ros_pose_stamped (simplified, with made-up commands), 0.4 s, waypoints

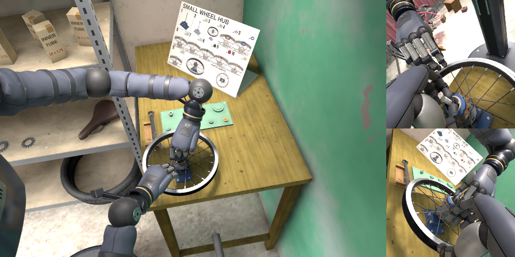R 404 165 115, 18 29 -94, 50 80 34, 40, tips 15 20 124, 21 75 125, 4 74 126, -12 75 122, -27 77 109. L 474 261 111, -12 5 -99, 53 84 -2, 5, tips 20 -33 106, 18 -59 108, 7 -45 62, -10 -43 56, -22 -42 51. Base. Camera 475 -289 897, 6 63 -77, 98 -17 -6
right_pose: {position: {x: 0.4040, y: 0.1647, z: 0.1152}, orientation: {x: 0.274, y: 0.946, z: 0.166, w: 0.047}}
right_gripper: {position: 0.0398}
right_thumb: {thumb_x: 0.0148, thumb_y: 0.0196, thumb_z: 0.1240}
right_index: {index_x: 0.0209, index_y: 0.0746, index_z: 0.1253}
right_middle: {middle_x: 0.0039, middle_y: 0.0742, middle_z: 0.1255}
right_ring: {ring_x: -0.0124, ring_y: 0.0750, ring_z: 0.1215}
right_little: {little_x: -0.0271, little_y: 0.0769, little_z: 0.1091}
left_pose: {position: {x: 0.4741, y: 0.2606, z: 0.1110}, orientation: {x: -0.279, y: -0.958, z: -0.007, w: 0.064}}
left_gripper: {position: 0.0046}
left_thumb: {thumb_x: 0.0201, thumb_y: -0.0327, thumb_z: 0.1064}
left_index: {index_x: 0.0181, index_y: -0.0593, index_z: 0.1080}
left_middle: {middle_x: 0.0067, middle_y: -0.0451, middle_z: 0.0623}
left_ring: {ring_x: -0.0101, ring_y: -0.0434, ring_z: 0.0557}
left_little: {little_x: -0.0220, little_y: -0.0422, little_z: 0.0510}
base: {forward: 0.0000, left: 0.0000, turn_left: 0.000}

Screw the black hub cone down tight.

right_pose: {position: {x: 0.4040, y: 0.1647, z: 0.1152}, orientation: {x: 0.273, y: 0.946, z: 0.166, w: 0.047}}
right_gripper: {position: 0.0403}
right_thumb: {thumb_x: 0.0149, thumb_y: 0.0187, thumb_z: 0.1243}
right_index: {index_x: 0.0209, index_y: 0.0748, index_z: 0.1252}
right_middle: {middle_x: 0.0040, middle_y: 0.0740, middle_z: 0.1252}
right_ring: {ring_x: -0.0123, ring_y: 0.0744, ring_z: 0.1215}
right_little: {little_x: -0.0271, little_y: 0.0771, little_z: 0.1090}
left_pose: {position: {x: 0.4743, y: 0.2612, z: 0.1109}, orientation: {x: -0.417, y: -0.906, z: -0.017, w: 0.066}}
left_gripper: {position: 0.0000}
left_thumb: {thumb_x: 0.0200, thumb_y: -0.0468, thumb_z: 0.0986}
left_index: {index_x: 0.0214, index_y: -0.0443, index_z: 0.0992}
left_middle: {middle_x: 0.0067, middle_y: -0.0452, middle_z: 0.0622}
left_ring: {ring_x: -0.0103, ring_y: -0.0437, ring_z: 0.0555}
left_little: {little_x: -0.0217, little_y: -0.0422, little_z: 0.0510}
